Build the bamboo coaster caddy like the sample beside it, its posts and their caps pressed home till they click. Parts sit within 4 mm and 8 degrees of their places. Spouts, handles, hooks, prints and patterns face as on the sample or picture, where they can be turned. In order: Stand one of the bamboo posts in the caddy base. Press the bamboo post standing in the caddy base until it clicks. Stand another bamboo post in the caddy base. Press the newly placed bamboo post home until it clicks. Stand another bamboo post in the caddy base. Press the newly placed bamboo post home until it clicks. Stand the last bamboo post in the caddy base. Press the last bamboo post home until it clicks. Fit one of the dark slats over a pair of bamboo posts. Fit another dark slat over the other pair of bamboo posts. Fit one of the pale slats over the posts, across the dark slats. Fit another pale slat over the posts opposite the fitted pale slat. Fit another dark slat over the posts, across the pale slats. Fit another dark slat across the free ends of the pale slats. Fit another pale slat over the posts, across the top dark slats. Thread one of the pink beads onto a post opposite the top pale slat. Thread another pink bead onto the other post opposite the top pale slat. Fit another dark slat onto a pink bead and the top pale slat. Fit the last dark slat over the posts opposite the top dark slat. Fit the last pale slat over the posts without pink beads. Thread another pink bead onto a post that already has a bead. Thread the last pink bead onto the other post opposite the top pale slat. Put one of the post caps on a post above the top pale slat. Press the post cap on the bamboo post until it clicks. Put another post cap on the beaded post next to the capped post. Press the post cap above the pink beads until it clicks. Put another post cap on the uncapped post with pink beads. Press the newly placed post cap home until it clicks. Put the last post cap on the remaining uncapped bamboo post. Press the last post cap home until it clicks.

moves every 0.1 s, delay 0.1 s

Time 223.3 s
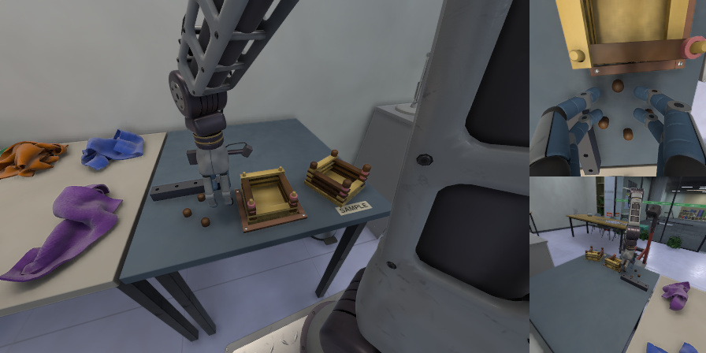C539 R468581332500600500521500402046t519469647i518530647m482531647r482469647e522468273 E480539

R500513499t500511500i500489500m500489500r500512500
R500508500500500500500t500511500i500489500m500489500r500512500
R500504501t500503499i500495499m500495499r500505499
Rt500501500i500499500m500499500r500501500
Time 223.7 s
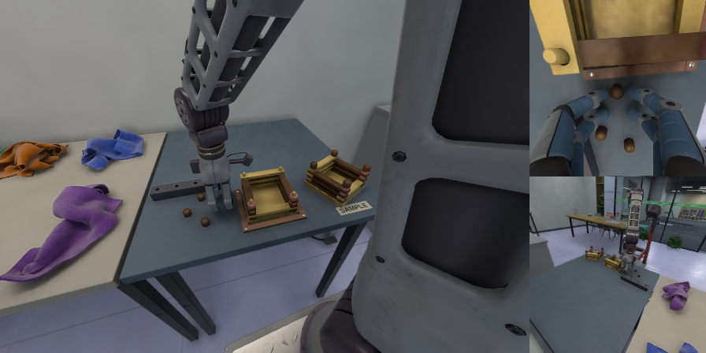C539 R468586331500600499520499402022t519481647i518519647m482519647r482481647e520469275 E480539

Rm500498500r500502500
Rt500503499i500496499m500497499r500503499
Rt500506498i500491497m500491497r500509497
Rt500509497i500486495m500488495r500512495
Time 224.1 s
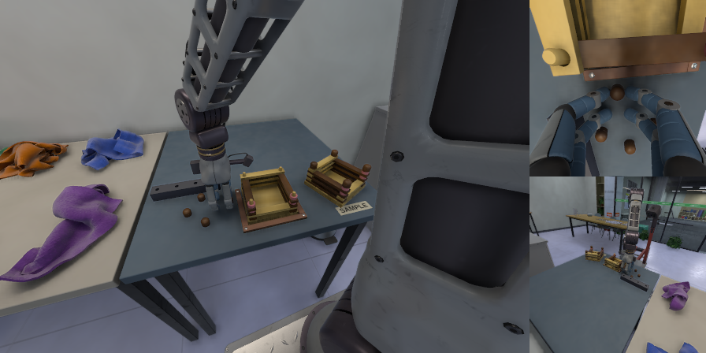C539 R468587332500600500520500402020t519482646i518518647m482516646r482484646e520469275 E480539

Rt500509497i500486495m500489496
R500499500t500509497r500507498
R500493500500501500500
R501485501500503500500
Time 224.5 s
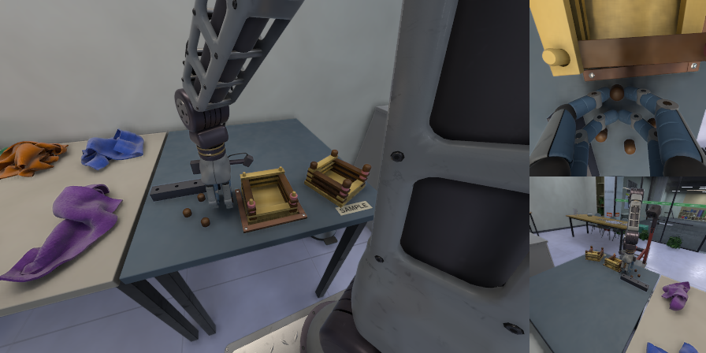C539 R468587332500600500520500402016t519483646i518515646m482506643r482493643e520469275 E480539

R504472507500506500500
R508462513500509500500
R512458519500511500500
R513460523500512500500
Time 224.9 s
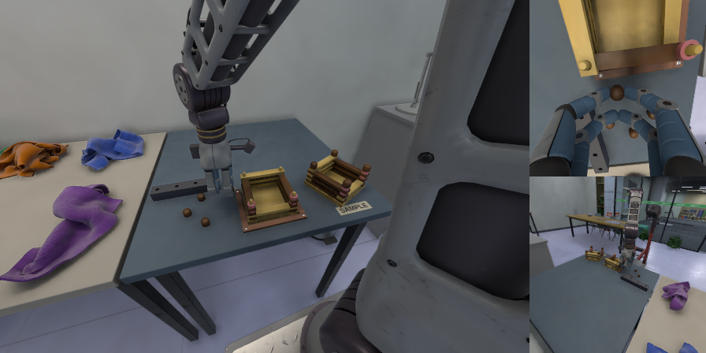C539 R470575335500600500512500401016t519484646i518515646m482507643r482494643e524468272 E480539

R512468521500510500500
R509479516500507500500
R506494509500505499500
R502505504500503499500
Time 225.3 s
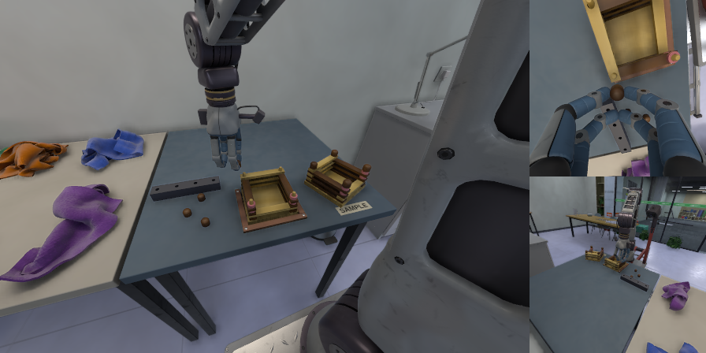C539 R475561344499600500496500400016t519484646i518515646m482507643r482494643e527468271 E480539

R500507501
R500503500
hold
hold
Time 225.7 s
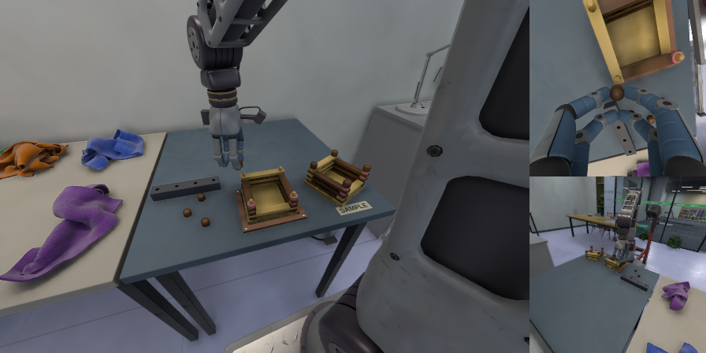C539 R475563344500600499494499400016t519484646i518515646m482507643r482494643e526468272 E480539

hold
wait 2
R506507499
R511513499
R509512499
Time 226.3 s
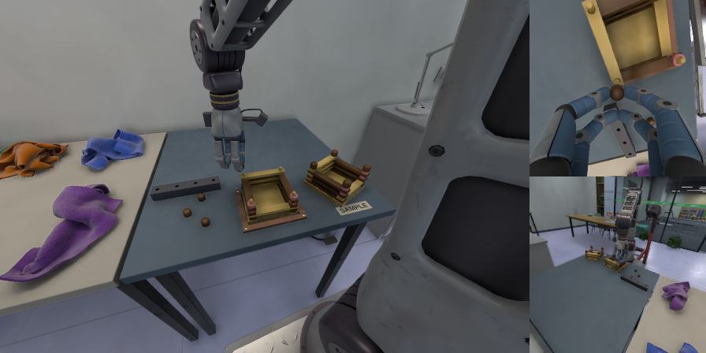C539 R477565344500600500494500400016t519484646i518515646m482507643r482494643e527468272 E480539

R503509500
R500507500
R500507500
hold
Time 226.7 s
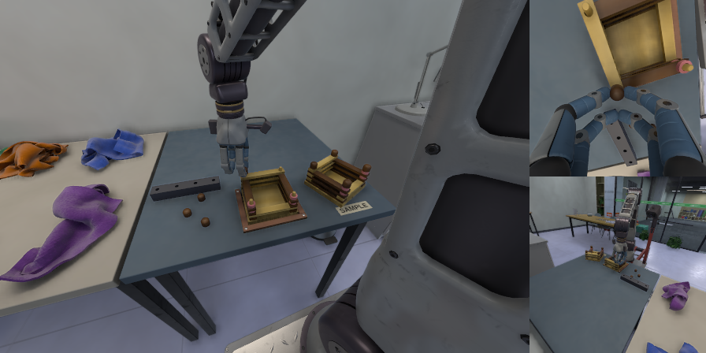C539 R478569344500600500494500400016t519484646i518515646m482507643r482494643e527468272 E480539

hold
hold
Rt500505498i500494498m500498499r500502499
Rt500501500i500499500m500499500r500501500
Rt500499500i500501500m500501500r500499500
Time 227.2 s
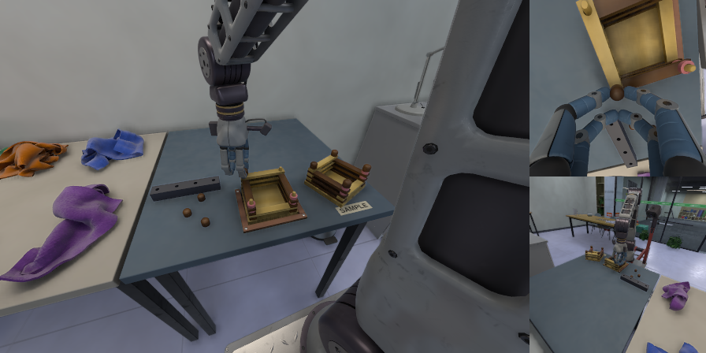C539 R479569344500600500494500400016t519483646i518515646m482507643r482494643e526468273 E480539

Rt500499500m500501500
Rt500499500i500501500m500501500r500498500
Rt500499500m500502500
Rt500496500i500504500m500504500r500496500
hold
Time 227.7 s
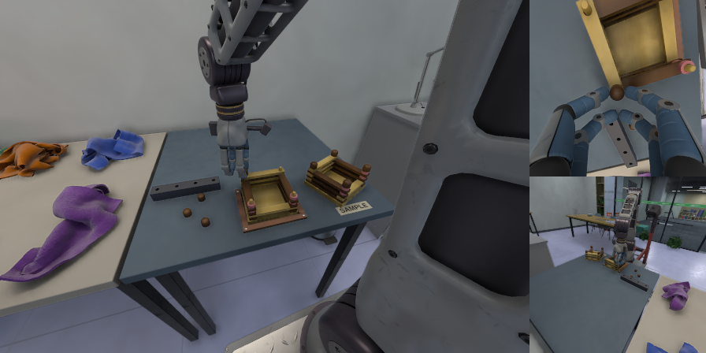C539 R479569344500600500494500400022t519481647i518518647m482509643r482491643e526468273 E480539

Rm500507501r500493501
Rm500508502r500491502
Ri500501500m500508503r500491503
Rm500506502r500493502
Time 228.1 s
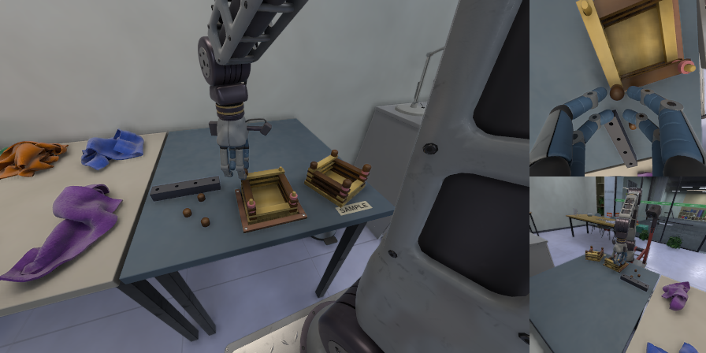C539 R479569344500600500494500400027t519478646i518521647m482516645r482484645e526468273 E480539

Rm500504501
hold
hold
hold
R500490500t500503500i500496500m500497500r500503500
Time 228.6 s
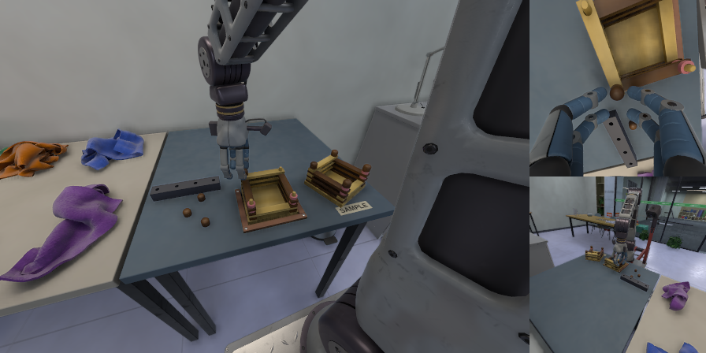C539 R479569344500600500494500400028t519478646i518522647m482521646r482479646e526468273 E480539

R499482500t500505500i500495500m500496500r500504500
R499485500i500495500
R500494500t500505500i500495500m500496500r500504500
Rt500505500i500495500m500496500r500504500
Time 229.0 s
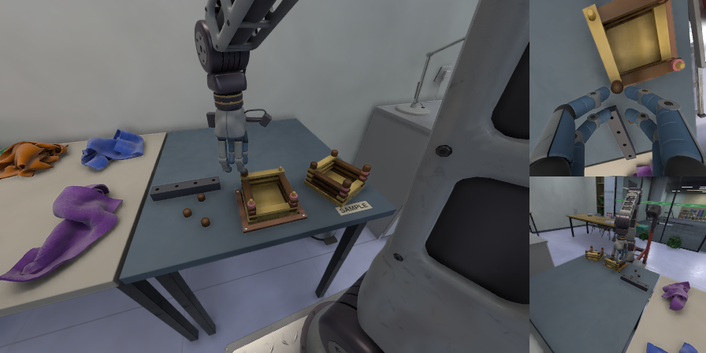C539 R478564344500600500494500400018t519483646i518517647m482517646r482483646e528467271 E480539

Rt500505500i500495500r500504500
R500501500t500505500i500495500m500496500r500504500
R500502500t500505500i500495500m500496500r500504500
Rt500505500i500495500r500504500
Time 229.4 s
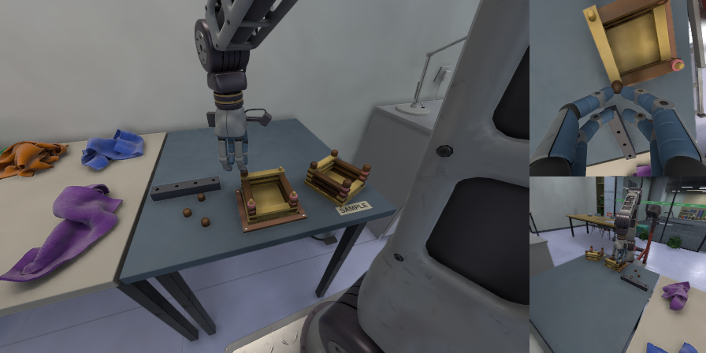C539 R478564344500600500494500400007t519488646i518512647m482514646r482487646e528467271 E480539

R500501500t500505500i500495500m500496500r500504500
R500501500t500505500i500495500m500496500r500504500
R500502500i500496500m500496500r500504500
R500504500m500496500r500504500
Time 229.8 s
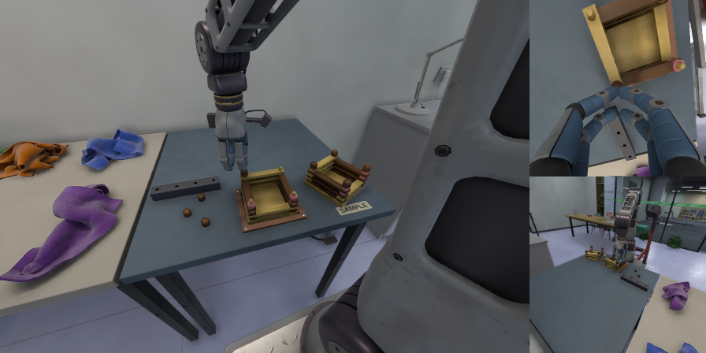C539 R478565344500600500494500400000t519494647i518507647m482509646r482491646e527467271 E480539

R500506500m500496500r500504500
R500507500t500503499i500495498m500499500r500501500
R500510500t500516492i500477488m500481490r500519490
R500514500t500528483i500461473m500465475r500536475
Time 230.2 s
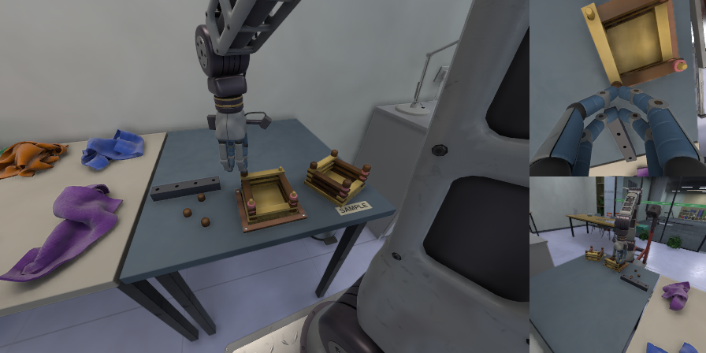C539 R478566344500600500494500400000t519494647i518507647m482507647r482493647e527468271 E480539

R500516500t500535474i500452459m500457463r500544462
Rr500542463
Rt500533476i500453461m500458465r500542464
Ri500454462
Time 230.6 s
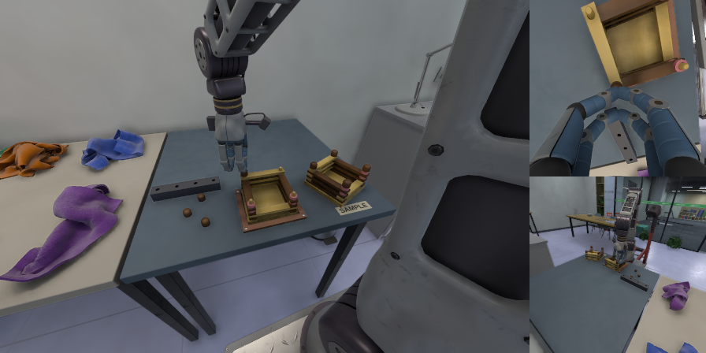C539 R485569351501600500494500400000t519497645i518506645m482505645r482496645e533470279 E480539

hold
R501513500t500531477i500455463m500459466r500541465
R501501500t500519487i500467478m500471479r500528479
R499489499500501502500t500493498i500498496m500501496r500499496
R492485496500505502500t500475502i500523501m500523502r500476502
R484490492500509501500t500474501i500527501m500526502r500474502
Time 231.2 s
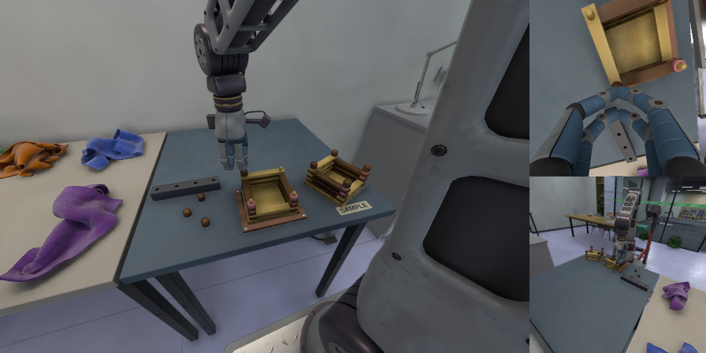C539 R481568344500600500494500400000t519494645i518505645m482505644r482495644e531471272 E480539

R476504487500513500500t500480502i500525503
R470513484500516500500i500512501m500512501
R466519483500517500500
R466519482500517501500r500498500
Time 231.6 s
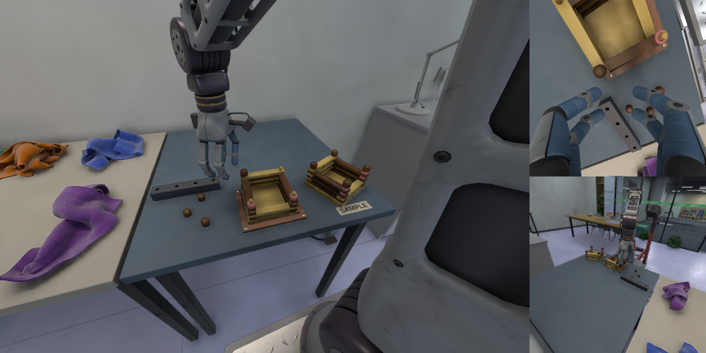C539 R467566338500600500472500404045t519469646i518530647m482530646r482470646e523468272 E480539

R466519482500518501500
R466519482500518500500
R466520483500517500500
R469518484500516501500
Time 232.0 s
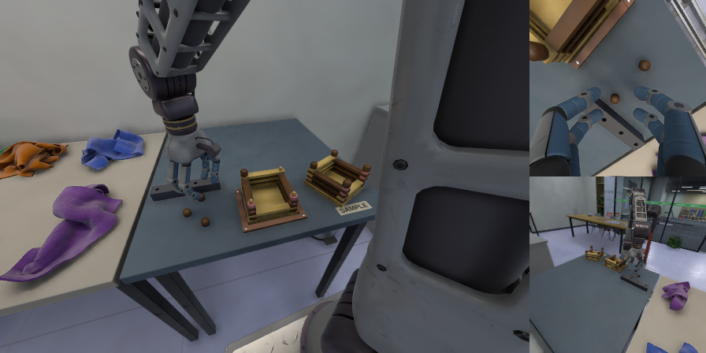C539 R454573331500600500451500413046t519469646i518531647m482531647r482469646e517469275 E480539

R477513487500512501500
R484508492500508501500
R492504496
hold
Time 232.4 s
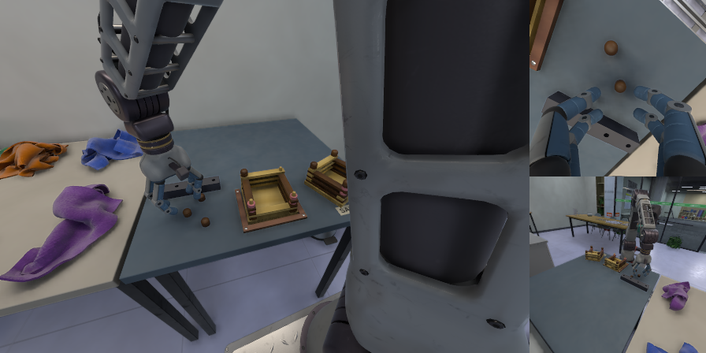C539 R443579325500600500435500424046t519469646i518531647m482531647r482469646e510471277 E480539

hold
hold
hold
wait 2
R500508500t500503500i500496500m500497500r500503500
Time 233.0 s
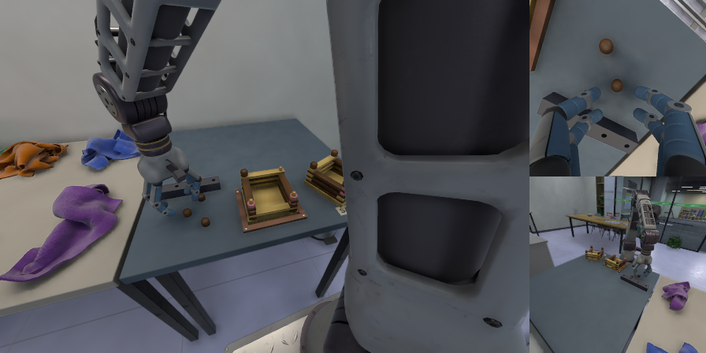C539 R442579325500600500435500424046t519469646i518531647m482531647r482469646e510471277 E480539

R501515500t500507500i500493500m500493500r500507500
R501516500t500510500i500490500m500490500r500510500
R500512500t500511500i500489500m500488500r500512500
R500509500t500511500i500489500m500488500r500512500
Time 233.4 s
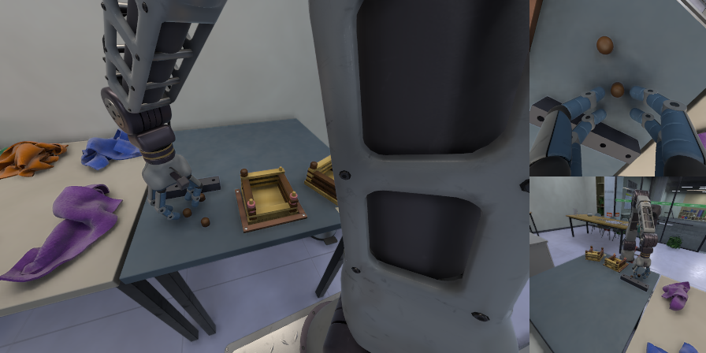C539 R443585325500600500435500424031t519477646i518524647m482524647r482476647e508472278 E480539

R500505500t500503499i500494498m500495498r500505498
Rt499500500i500499500m500499500r500501500
Rt500499500m500498500r500501500
Rt500503500i500497500m500498500r500502500
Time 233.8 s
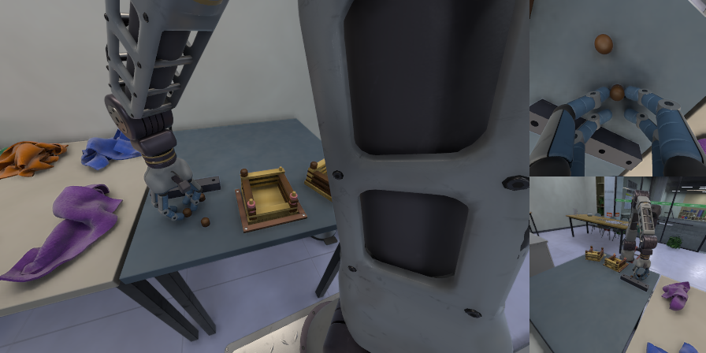C539 R443587325500600500435500424020t518482646i518518646m482517646r482483646e507472279 E480539

Rt500506498i500491497m500492497r500508497
Rt500510497i500486495m500488496r500512496
Rm500489496r500511496
R500499500500501500500t500509497
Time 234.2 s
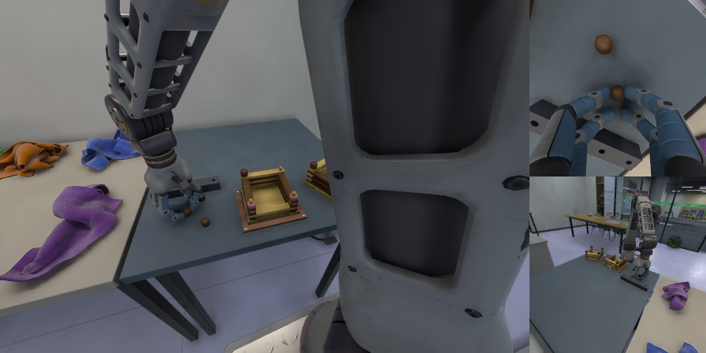C539 R443587325500600500435500424016t518484646i518516646m482508644r482491643e507472279 E480539

R501492500500503500500t500509497i500487496
R504485500500506500500i500487495
R513478500500511500500
R523475500500516500500
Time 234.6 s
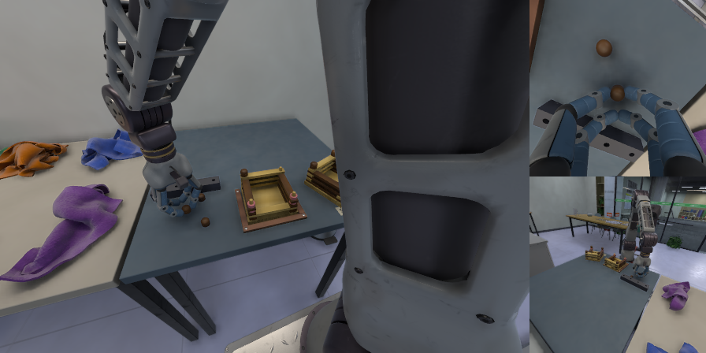C539 R445581325500600500428500431016t518484646i518516646m482507643r482493643e511471276 E480539

R531476500500518500500
R536481501499519499500
R538484500499519499500
R538485500500518500500
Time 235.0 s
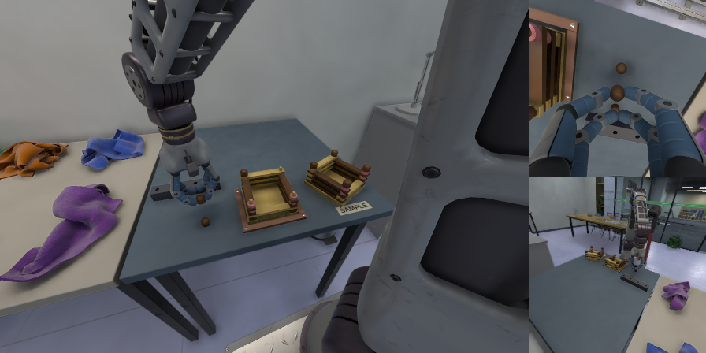C539 R458573325500600500413499451016t518484646i518516646m482507643r482493643e521468271 E480539

R537484500500518500500
R537484500500519499500
R538484500500519499500
R537484501500518499500
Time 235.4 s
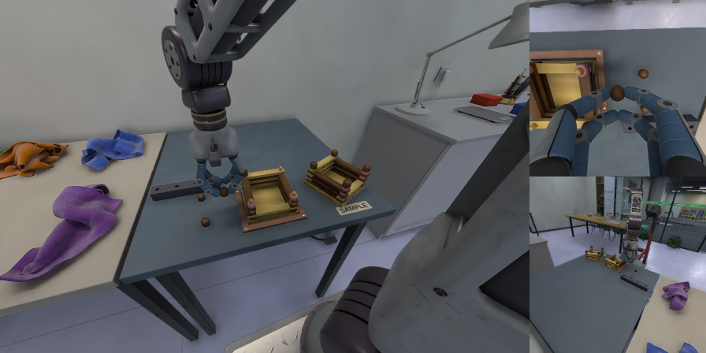C539 R474566325499600500403499477016t518484646i518516646m482507643r482493643e532466262 E480539

R535486500500517499500
R531490500500515499500
R520499500500511500500
R508508500500508500500
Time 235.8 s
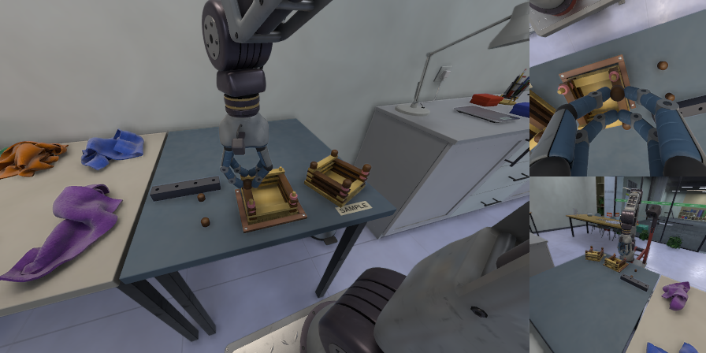C539 R489561325499600500400499501016t518484646i518516646m482507643r482493643e540466253 E480539

R502508500
hold
hold
hold
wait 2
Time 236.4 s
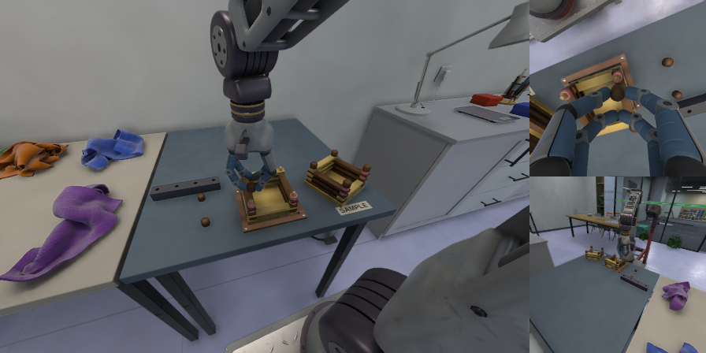C539 R490563325500600500400500506016t518484646i518516646m482507643r482493643e540466252 E480539

hold
R499507494
R499513489
R500512492
R500509497
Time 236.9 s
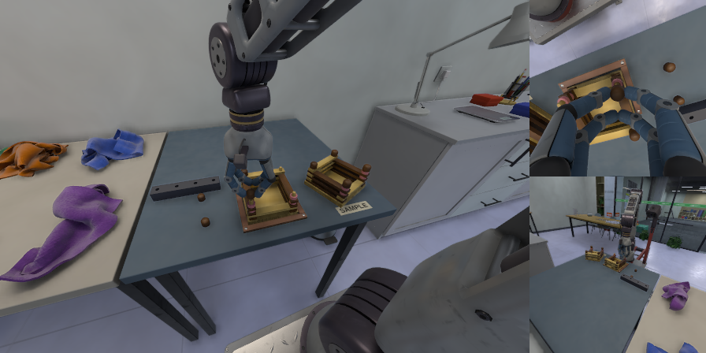C539 R490567322500600500400500506016t518484646i518516646m482507643r482493643e540466252 E480539

R500507500
R500507500
hold
hold
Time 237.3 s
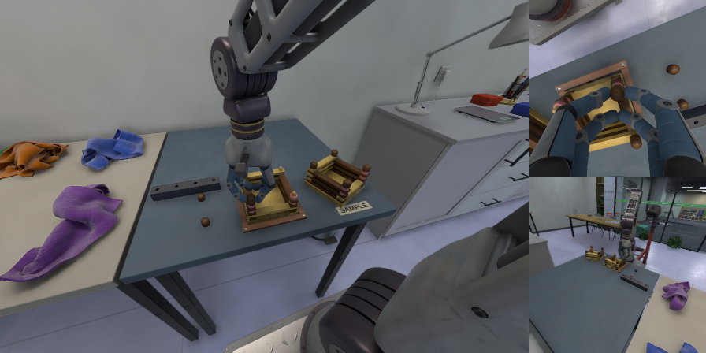C539 R490570322500600500400500506016t518484646i518516646m482507643r482493643e540466253 E480539

hold
Rt500505498i500493498m500498499r500502499
Rt500501500i500499500m500499500r500501500
Rt500499500i500501500m500501500r500499500
Rt500499500
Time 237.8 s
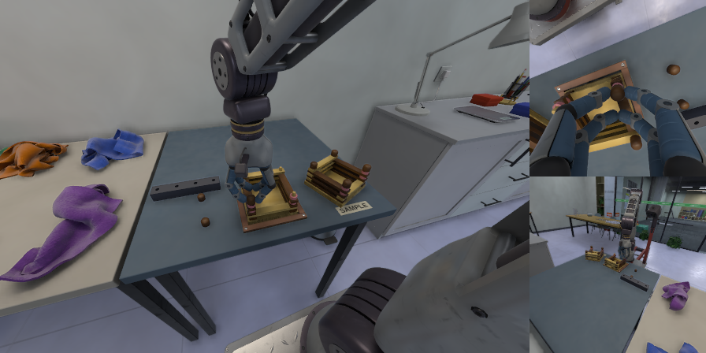C539 R490570322500600500400500506018t518483647i518517647m482507643r482493643e540466253 E480539

Rt500499500i500501500m500502500r500498500
Rt500499500
Rt500495500i500505500m500506501r500494501
Rm500510502r500491502
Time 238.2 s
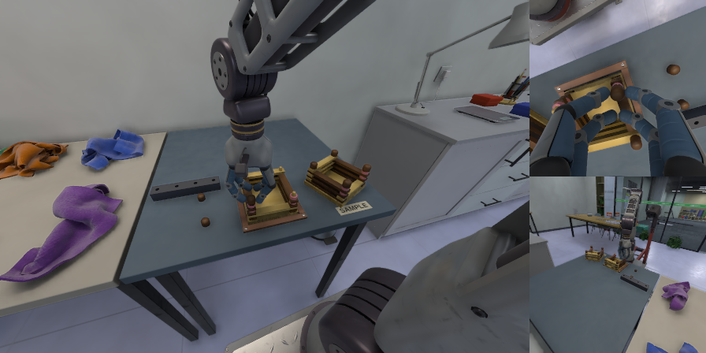C539 R490570322500600500400500506022t518481647i518519647m482509643r482490643e540466253 E480539

Rt500497500i500503500m500510503r500490503
Rm500508502r500492502
Rm500505502r500494502
Rm500503501
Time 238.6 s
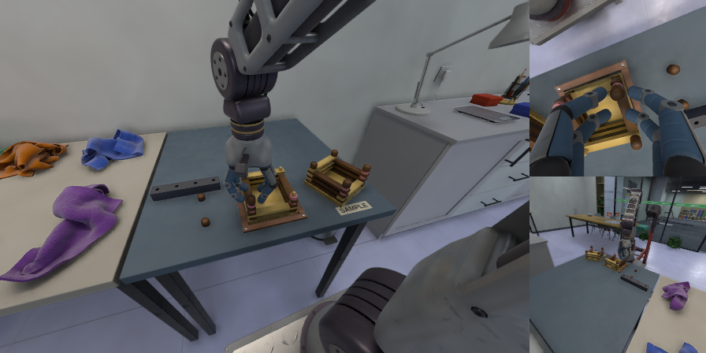C539 R490570322500600500400500506028t518478647i518522647m482519646r482481646e540466253 E480539

hold
hold
Rm500501500
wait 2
R500490501t500504500i500496500m500496500r500504500
R500481501t500506500i500495500m500495500r500505500
R500484500i500495500m500495500r500505500
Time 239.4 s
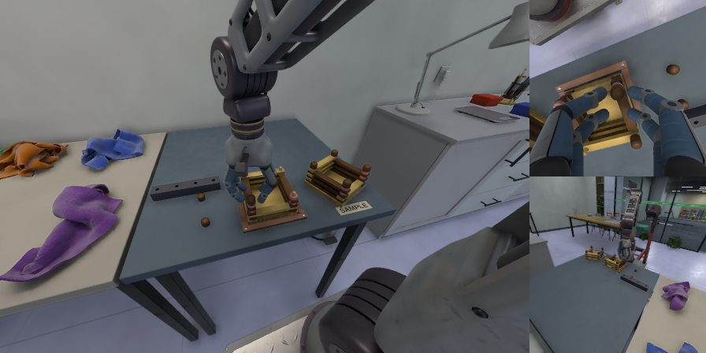C539 R490567322500600500400500506025t518480647i518520647m482520647r482480647e541467251 E480539

R500493500t500506500i500495500m500495500r500506500
R500499500t500506500i500495500m500495500r500505500
R500501500t500506500i500495500m500495500r500506500
R500502500t500506500i500495500m500494500r500506500
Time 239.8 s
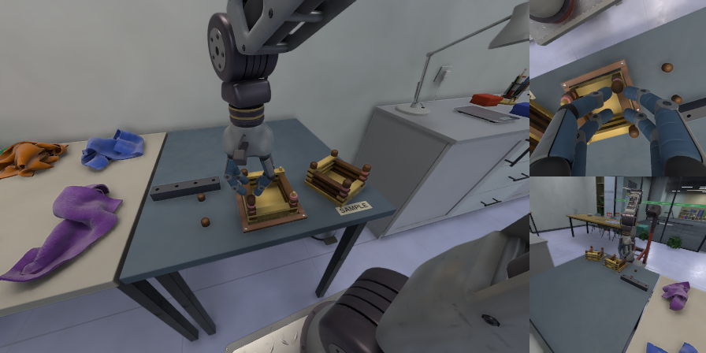C539 R490564322500600500400500506013t518486647i518515647m482515647r482486647e541467251 E480539

Rt500506500i500495500m500494500r500506500
R500501500t500506500i500494500m500494500r500506500
R500501500i500494500m500494500r500505500
R500502500t500501499i500497499m500498499r500502499
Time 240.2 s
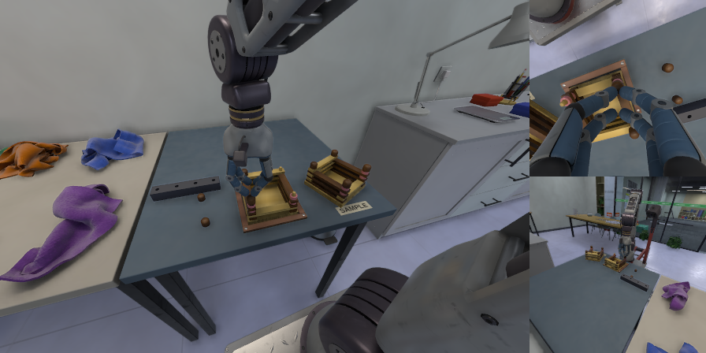C539 R490564322500600500400500506000t518494647i518510647m482508647r482492647e541467251 E480539

R500502500t500510495i500486493m500486493r500514493
R500504500t500515492i500480489m500480489r500521489
R500506500t500517491i500477487m500476487r500524487
R500507500t500509496i500487494m500487494r500513494
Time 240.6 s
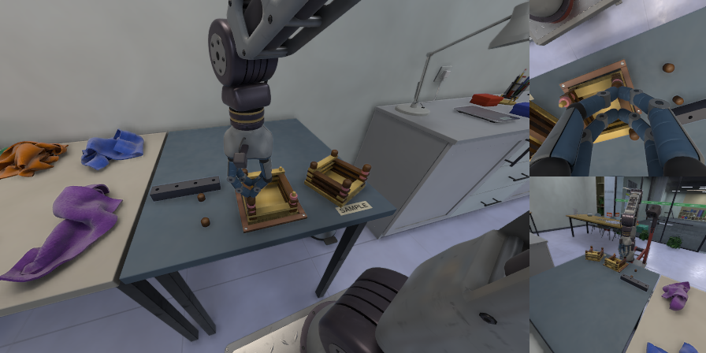C539 R489565322500600500400500506000t518496646i518507646m482506646r482495646e541467251 E480539

R500510500t500520489i500472483m500472483r500528483
R500513500t500531478i500458467m500458466r500542466
R500515500t500533475i500455462m500455461r500545461
R501516499t500533476i500455463m500456462
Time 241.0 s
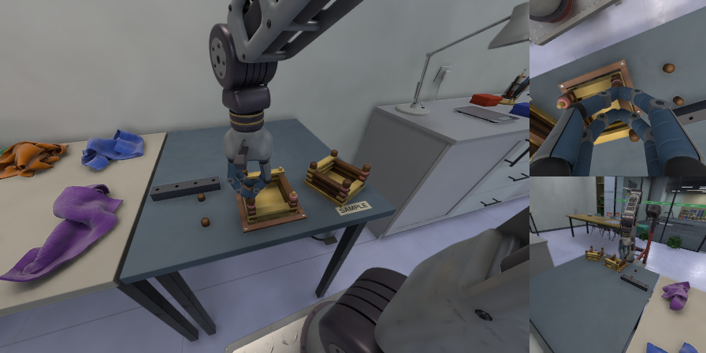C539 R489566323499600499400499506000t518496645i518507646m482505646r482496646e540467253 E480539

Rr500544462
Rt500531478i500456465
R500515500
R500513500t500530478m500456463r500543463
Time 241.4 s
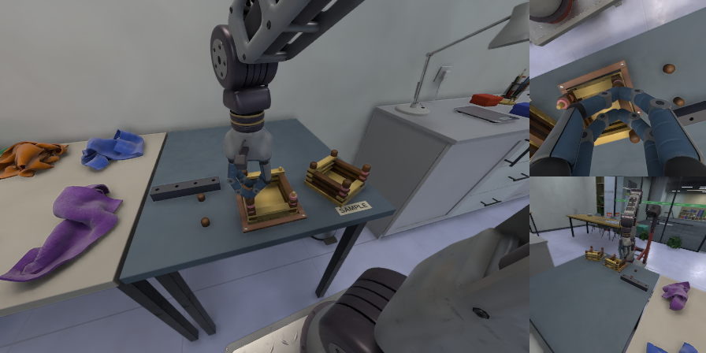C539 R496569329499600499400499506000t518498644i518506645m482505646r482496646e546469259 E480539

R501501499t500518487i500469479m500469477r500530477
R499489499502501499500t500492499i500499497m500499496r500500496
R491486499502506499500t500475502i500522502m500523501r500476501
R483492498501511500500t500474502i500526502m500526501r500474501
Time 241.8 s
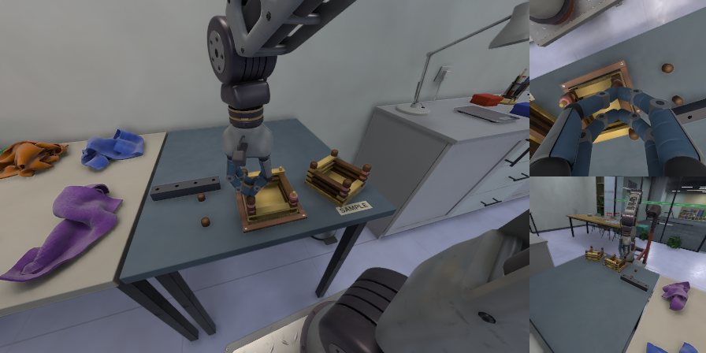C539 R489563322500600499400500507000t518493644i518506644m482506644r482494644e541467252 E480539

R477499496500514500500
R474501495500516500500
R472501496500517500500t500497500m500505500
R472502496500517501500
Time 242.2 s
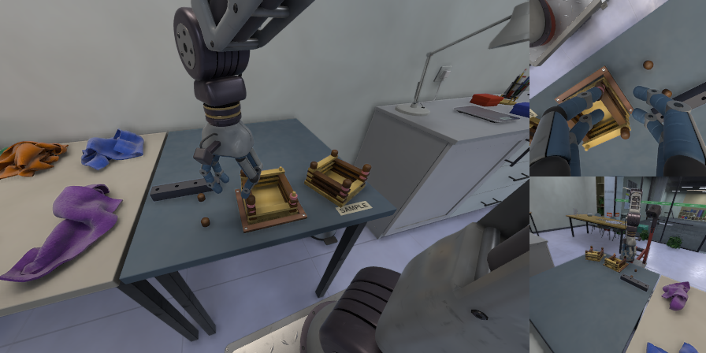C539 R479563320500600500404501529045t518469646i518530646m482530646r482470646e539466255 E480539

R472503495500517501500
R473506495500517500500
R477513496500517500500
R482519498500516501500
